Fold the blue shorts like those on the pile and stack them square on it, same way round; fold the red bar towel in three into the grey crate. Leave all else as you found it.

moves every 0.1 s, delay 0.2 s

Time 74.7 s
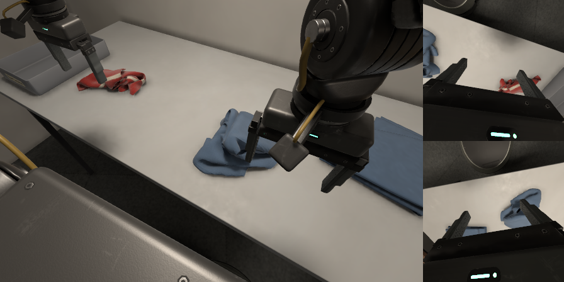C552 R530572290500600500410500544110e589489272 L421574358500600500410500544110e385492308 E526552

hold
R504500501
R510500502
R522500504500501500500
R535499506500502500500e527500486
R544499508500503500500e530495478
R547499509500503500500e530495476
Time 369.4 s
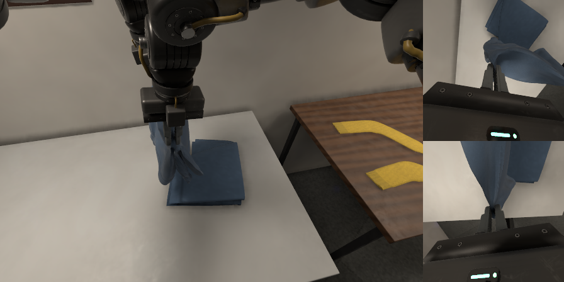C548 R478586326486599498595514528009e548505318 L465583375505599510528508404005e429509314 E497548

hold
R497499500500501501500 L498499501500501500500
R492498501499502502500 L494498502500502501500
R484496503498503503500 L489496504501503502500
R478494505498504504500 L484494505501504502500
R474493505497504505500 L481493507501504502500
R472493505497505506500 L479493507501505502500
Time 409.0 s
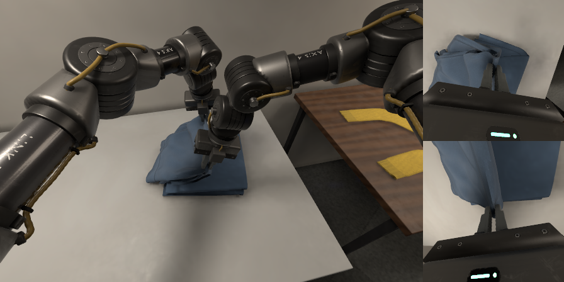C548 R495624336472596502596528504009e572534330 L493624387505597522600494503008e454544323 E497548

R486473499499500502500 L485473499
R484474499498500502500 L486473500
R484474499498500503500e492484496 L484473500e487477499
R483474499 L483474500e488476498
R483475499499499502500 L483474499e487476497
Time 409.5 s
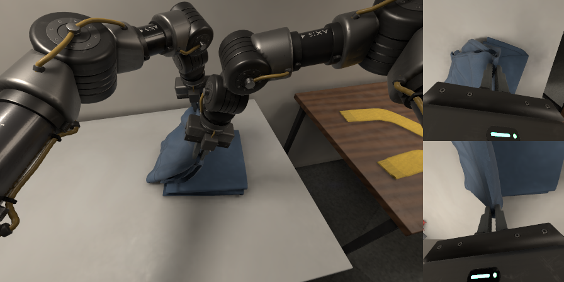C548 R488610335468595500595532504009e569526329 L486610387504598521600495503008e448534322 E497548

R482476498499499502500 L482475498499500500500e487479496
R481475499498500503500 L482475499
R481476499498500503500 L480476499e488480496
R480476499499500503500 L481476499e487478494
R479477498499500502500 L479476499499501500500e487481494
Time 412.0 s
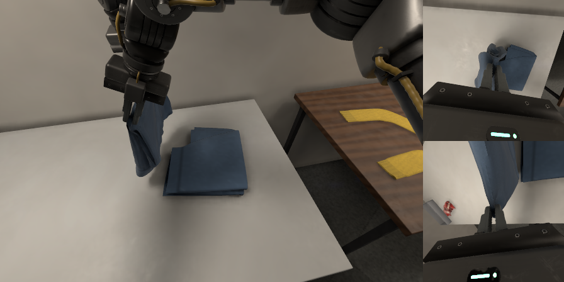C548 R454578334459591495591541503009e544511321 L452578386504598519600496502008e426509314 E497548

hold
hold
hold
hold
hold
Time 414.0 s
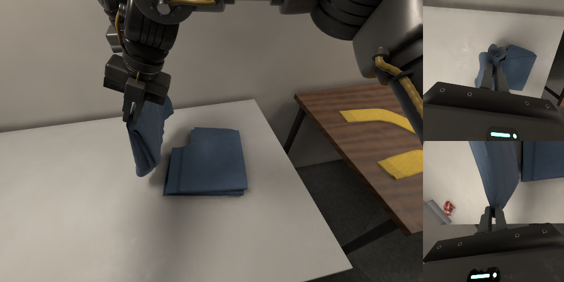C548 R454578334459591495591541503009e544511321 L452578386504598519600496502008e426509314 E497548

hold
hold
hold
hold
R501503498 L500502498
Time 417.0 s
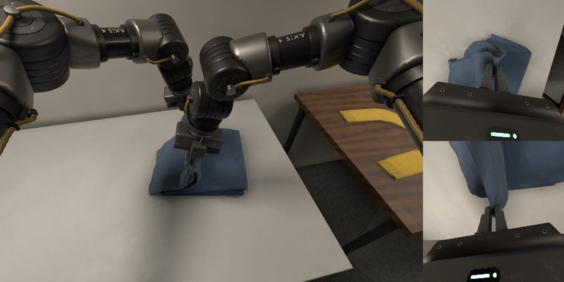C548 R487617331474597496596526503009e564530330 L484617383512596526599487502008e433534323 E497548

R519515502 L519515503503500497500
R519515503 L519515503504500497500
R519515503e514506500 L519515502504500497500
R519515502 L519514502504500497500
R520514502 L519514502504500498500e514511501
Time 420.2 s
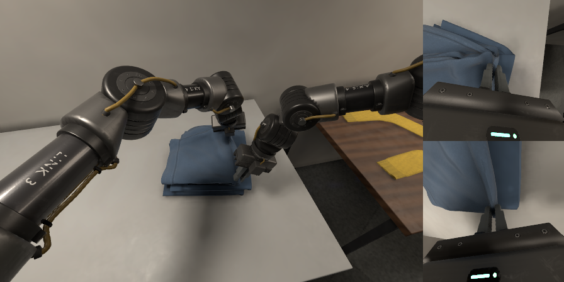C548 R522642335461592493592539502009e602550325 L519642387513590542599485501008e467557320 E497548

hold
hold
hold
hold
hold
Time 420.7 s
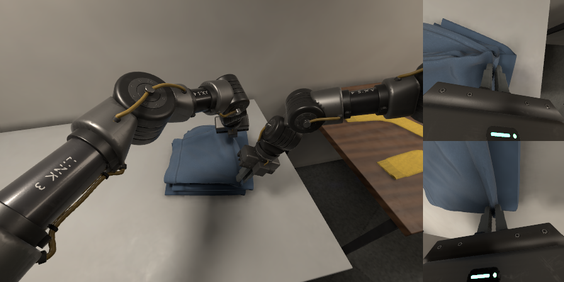C548 R523643335460591492592540502009e604551325 L520643387512590542599486501008e469558319 E497548

hold
hold
hold
R500498499 L500498500500500499500
R500495499 L500495500
R500489498 L500489500499500498500
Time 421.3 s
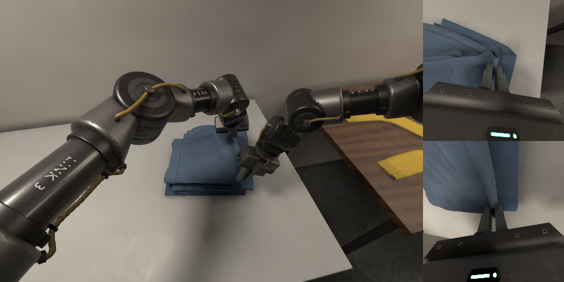C548 R523643335460591492592540502009e604551325 L520643387512590542599486501008e468558319 E497548

R500485497 L501485499498501497500
R500482497 L501483498
R500481497 L500482498499501498500
R501480497 L502480497500500498500
R502479497 L502479497500500498500
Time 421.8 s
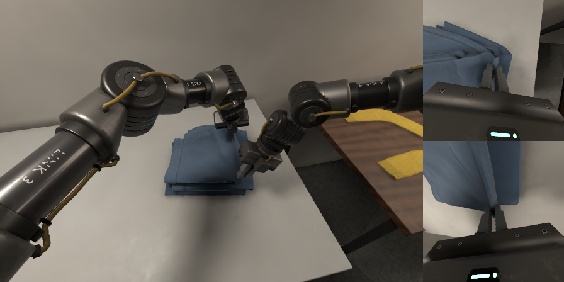C548 R523636334460591492592540502009e605546324 L520636386516590540599483500008e465552321 E497548

R502479496 L503478497
R502481496e505485496 L504480497500501499500
R503487497e503489497 L505487498501500499500
R503495498e503495498 L506496498
R505506500e503503499 L507506500501500500500
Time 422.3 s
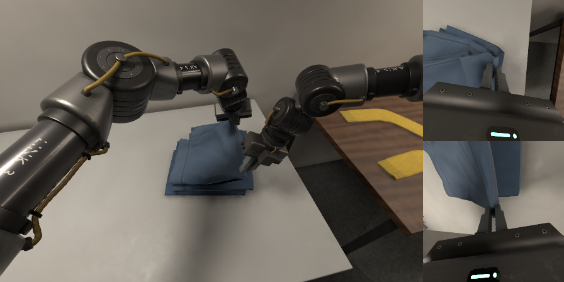C548 R524627333460591492592540502009e607540322 L522626385518590540598481499007e462546321 E497548

R506515501e503509500 L508514502
R507519502500499501500 L509519502501500500500
R507519501 L508519502
R505518501500500500500 L506518502502500500500
R504517501 L505517502
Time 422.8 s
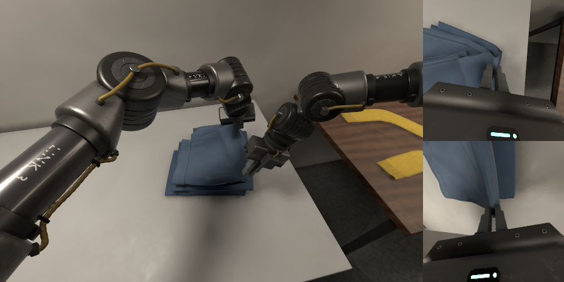C548 R527633333460591492591541503009e609544322 L526633385518589541598481499007e467552319 E497548

R503517501 L504517501502500499500
R503516501 L504516502
R503512501 L503512501
R501508501 L502507501501500500500
L501504500e500507500
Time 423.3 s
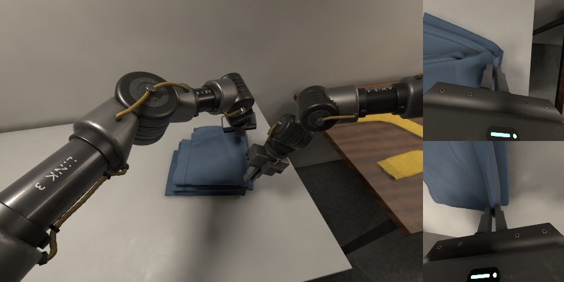C548 R529641334460591492591540502009e609550322 L528641386519588543598480499008e471558318 E497548

R499501499
hold
hold
hold
R500501500500500500507 L500500500500500500504
R500501500500500500510 L500501501500500500507
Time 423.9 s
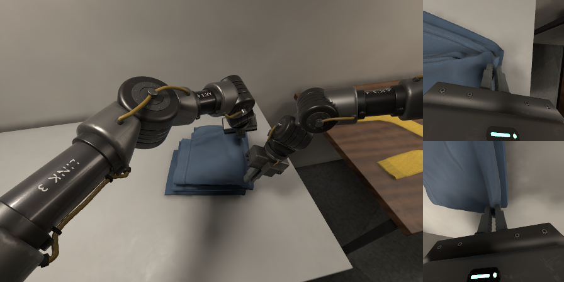C548 R529642334460591492591540502009e609550322 L528642386518588544598480499008e471559318 E497548

R500501500500500500506
R501501500500500500503 L500501500500500499508
L500501499
R500501500
hold
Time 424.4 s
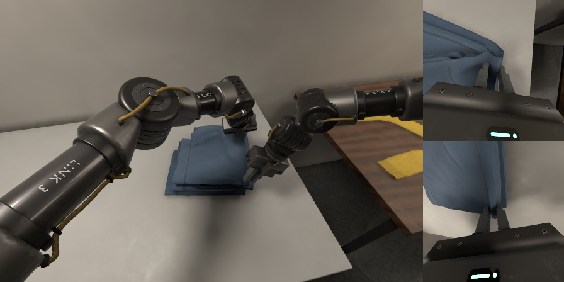C548 R529642334460591492591540502022e609551322 L528642386519588544598479499022e470560318 E497548

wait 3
R500500500
hold
hold
R502500500 L502500500
R504499500 L504500500
R508499500500501498500 L508499500501501499500
R511498500501501497500e503493498 L511498500501501498500
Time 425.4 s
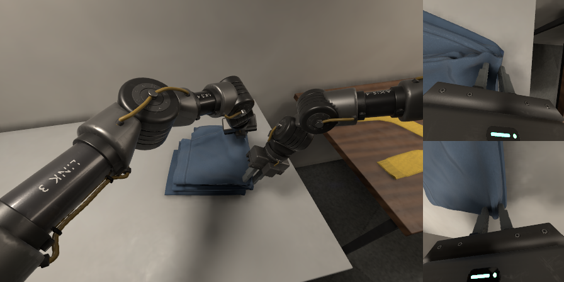C548 R530642334460591492591540502022e610551321 L529642386519588544598479499022e472560318 E497548

R513497500501500497500e503492497 L513498500501501497500
R513496500501500496500e503491498 L514497500501500497500
R514496500501500496500e502490498 L513496500502500497500
R513495501501500496500e502491498 L513495500502500497500
R509497500501500496500 L509497500502501497500
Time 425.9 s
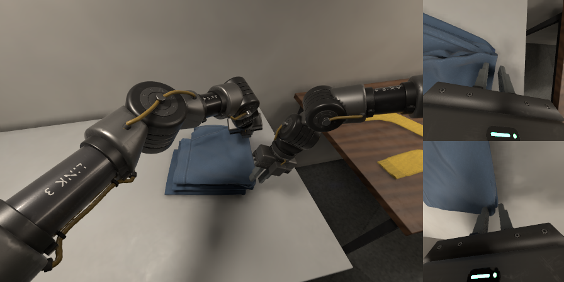C548 R536641334465594494594535502022e612547320 L535641386523586545597475497022e475562316 E497548

R505497500 L506497500
L502498501501500499500
hold
hold
hold
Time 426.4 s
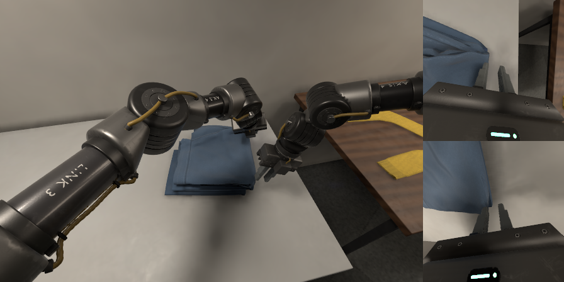C548 R539640335469595495595531502022e612545320 L538640386526584547596472496022e475561316 E497548

R500500500
hold
hold
L499499500
hold
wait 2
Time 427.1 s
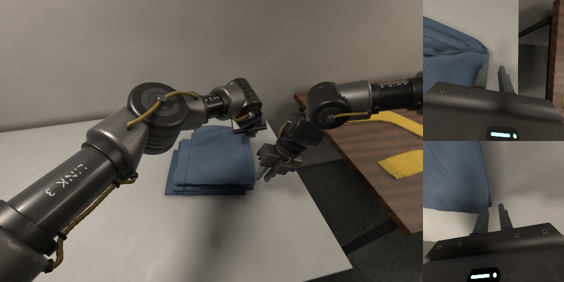C548 R539640335469595495595532502022e612545320 L538640386526584547596472496022e475561316 E497548

R502500501 L499494499500500500503
R504499502500500500496 L497486499500500501508
R508499505 L492475498e487483508
R510498507500500501494 L488468496499500501500
R510499509 L482467494499500502500
R507500509 L477470492498500503504
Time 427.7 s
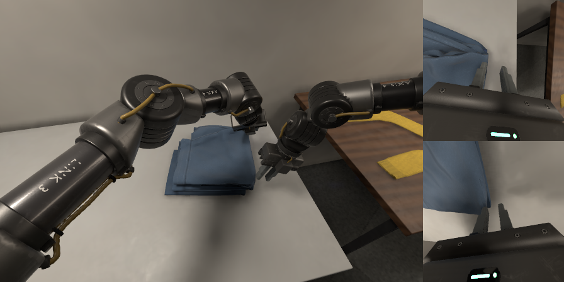C548 R541640336468595495595532502016e614545319 L536633386525585547596473497030e469555319 E497548

R505501511501500500500 L471473491497499504500
R504501512501500501496 L465475490496499504500
R503502513501500501500 L461477487495499504500
R502502513501500501500 L458479486495499504504
R501502513502500501500 L457481485495500505500
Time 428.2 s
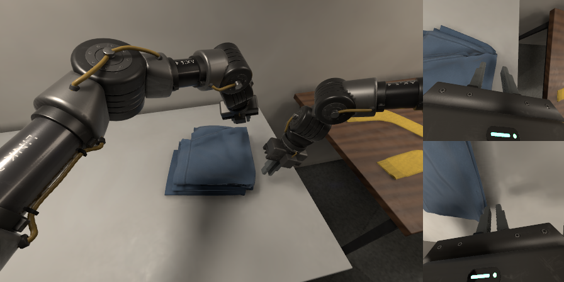C548 R544640341467594495594533503012e615546318 L522619381520588544598479498034e454542323 E497548

R501502514502500501497 L455484485494500505500
R501503514 L456487485494499505500
R501503513 L457489485495499505504
R501503513 L459491484496499505500
R501503513 L460493483496499504500e471485496
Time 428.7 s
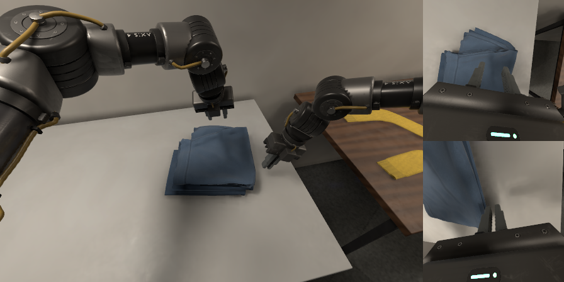C548 R545641349466594497594535503008e614547319 L501610374513592536599486501042e436533323 E497548

R500502513 L461494481495499504500e473479493
R500502513500500500503 L460494479495499505500e475473490
R500503513500500500503 L461494477496499505500e475478490
R500503514500500500503 L461495476496498505504e475481490
R499503514500500500495 L461496475496498504500e475481489
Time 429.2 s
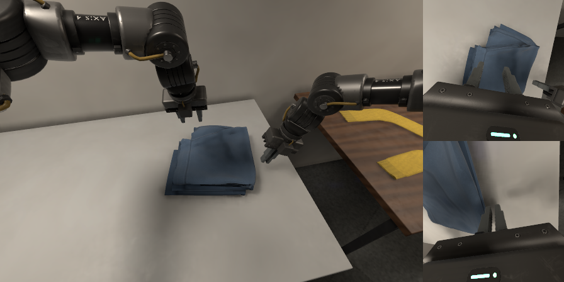C548 R545642355465594497594535503008e611548321 L482606365506595531600493503042e425525320 E497548

R499503514501500500489 L462496475496498504505e477477486
R499504513 L462496473496499504500e475481486
R499504512 L462495472496499504500e472487486
R499504513 L463495473497499503500e469492486
R498505513 L463496474497498502503e468494485
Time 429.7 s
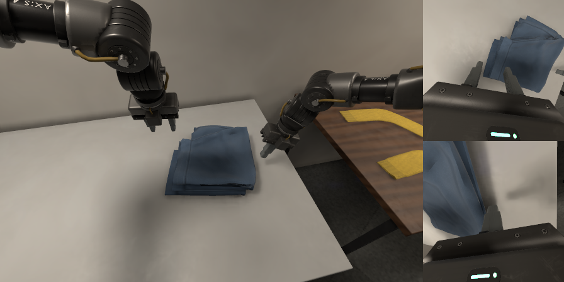C548 R545644362465594497594535504000e607549323 L463604353498597525600501506047e412515314 E497548

R497505512 L463496473497499501500e466495483
R497506511 L464495474497500501500e466495481
R497507510 L464495473497500500500
R496508509 L465495473
R495508509 L467495474498500500500e470490474
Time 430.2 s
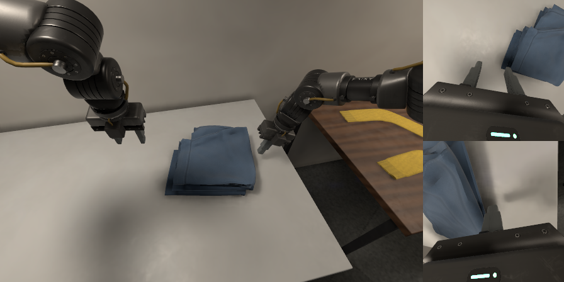C548 R544647368465594497594535504000e601552326 L442601338495598520600504507050e391511303 E497548

R494508508 L470495476498500500500e475487473
R496507506 L477496481498500500500e480492478
R498506503 L486498487
L493499494
R500501501
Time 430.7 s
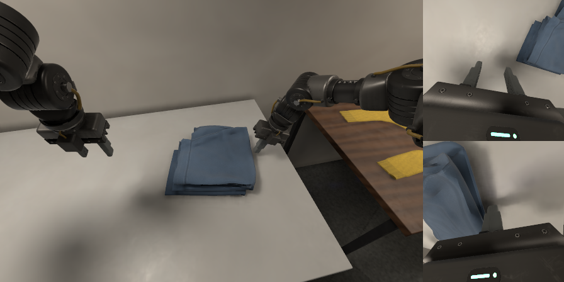C548 R542651372465594497594535504000e596555328 L428599326495598517600503507050e378508292 E497548

hold
hold
hold
hold
R499500500
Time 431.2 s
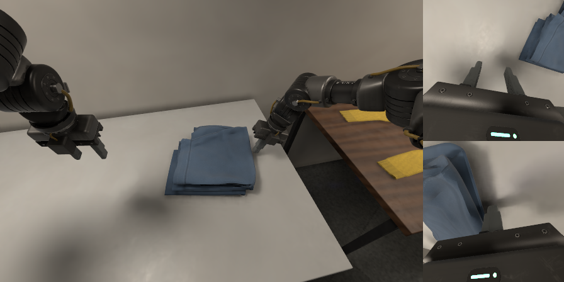C548 R541652373465594498594535504000e596555328 L427599325495598517600504507050e378508291 E497548

R497500500
R495500500
R494499500
R494499499
R494500499499501500500
R493500500
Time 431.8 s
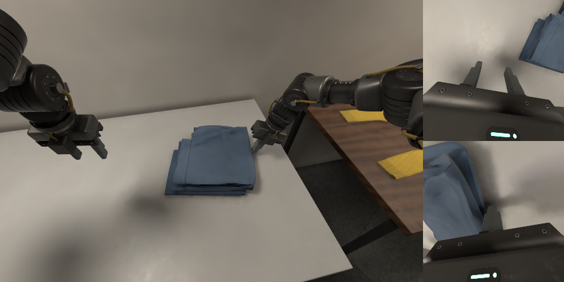C548 R539652373466594498594535504000e594555328 L427599325495598517600504507050e378508291 E497548

R493500500500500500500
R493500500
R493500499
R492500499
R492500499
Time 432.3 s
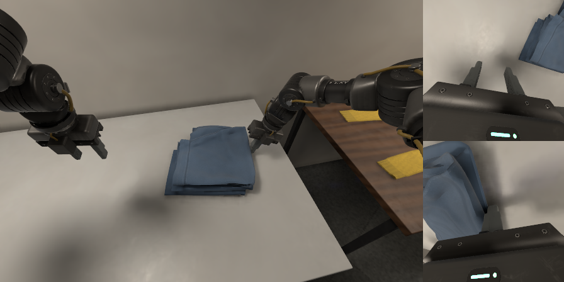C548 R537652373466594497594534503000e593555329 L427599325495598517600504507050e378508291 E497548

R492500499
R492500499
R492500499
R492500499
R493499499
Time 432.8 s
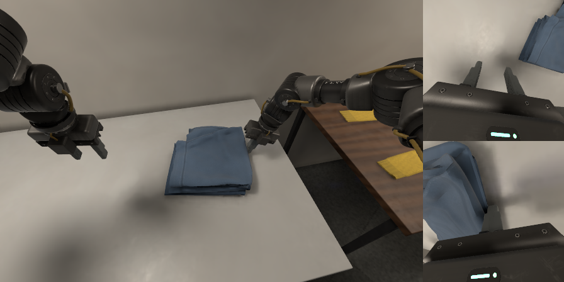C548 R533652372466594498594534503000e590556329 L427599325495598517600504507050e378508291 E497548

R494499499499500500500
R496499500
R497500500
hold
R499500499
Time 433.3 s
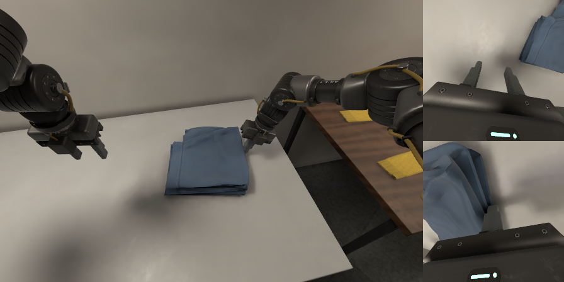C548 R531651372466594497594534502000e588556330 L427599325495598517600504507050e378508291 E497548

hold
hold
R506497499
R514493498500500501510
R520484495501500501507
R520474491502500500512e526477491
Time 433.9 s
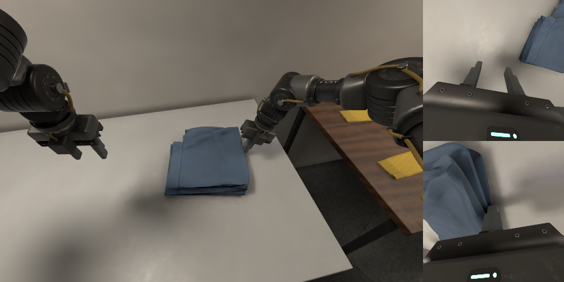C548 R531651372466594497594534502000e589556330 L427599325495598517600504507050e378508291 E497548

R516463487503500497500
R512456484503500494513
R509452481504500492500 L499500499
R510453479504500491508
R513457477504501492500
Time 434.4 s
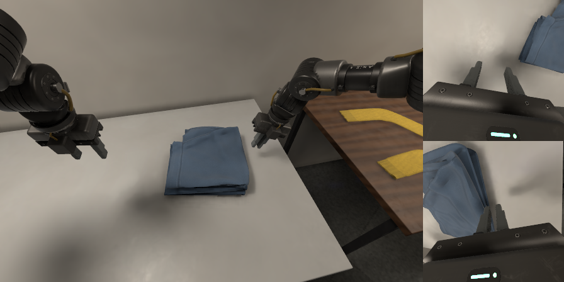C548 R540634367470595501595530504019e602540324 L427599325495598517600504507050e378508291 E497548

R515462475503501493507e512467486
R517465472504500493500e515468483
R518467469504499493507e515470482
R520469467504499493500e517473480
R522471465503499494507e518475478
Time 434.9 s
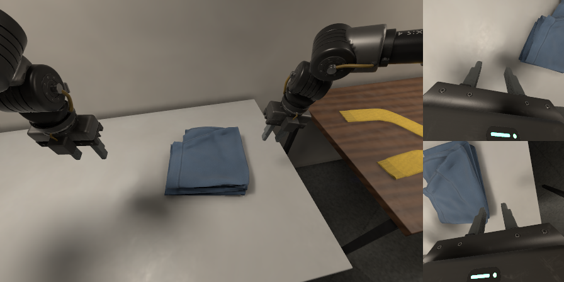C548 R546616355482598508598518505034e608526318 L427599325495598517600504507050e378508291 E497548

R524474463503499494500
R524477463503499494500
R519484471503500495500
R512491481501500497500
R505496491
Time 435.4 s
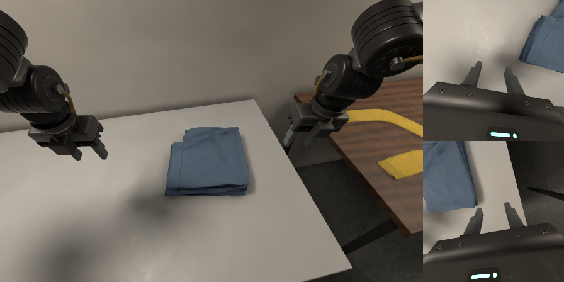C548 R559601336493598516600506507048e619513305 L427599325495598517600504507050e378508292 E497548

R501499498500500499503
R500500500
hold
hold
hold
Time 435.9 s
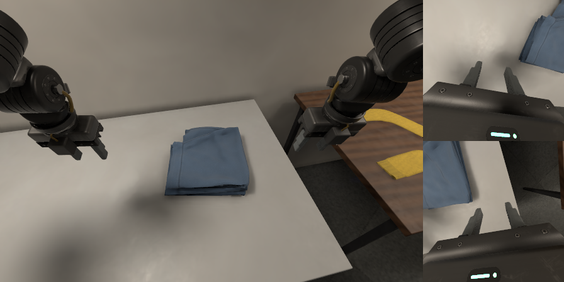C548 R561599333495598517600504507051e620512304 L427599325495598517600504507050e378508291 E497548

hold
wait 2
E507499
E527494
E557487
E590480
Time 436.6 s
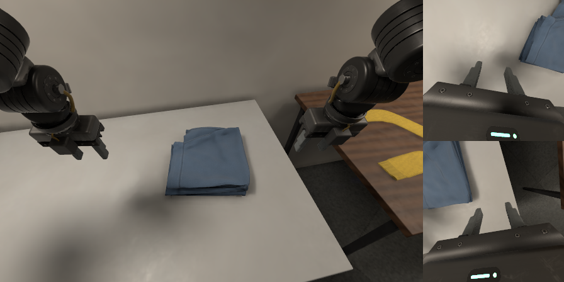C548 R562599332495598517600504506051e621512302 L428599326495598517600504506050e379508293 E498548

E620473
E641468
E652466
E650466
E638469
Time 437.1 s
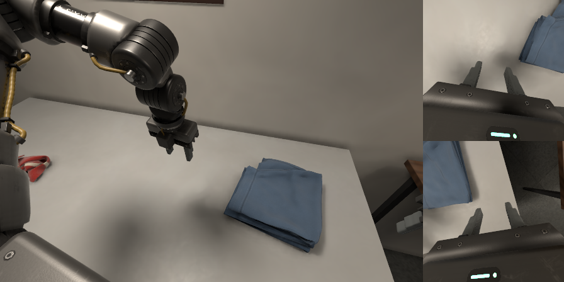C540 R611602275506598517585504447051e641515217 L498602348506598517584504446050e439511351 E533540

E614474
E583481
hold
hold
hold
